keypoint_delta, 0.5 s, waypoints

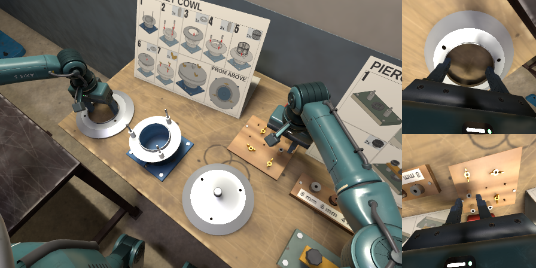R 194 622 309, 0 100 0, -80 0 61, 32. L -362 667 477, 0 100 0, -98 0 21, 81. Base. Camera 690, -5 87 49, 100 5 0

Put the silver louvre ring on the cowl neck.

R499500500500500499500500499 L510450490494500502506500498 B500500500
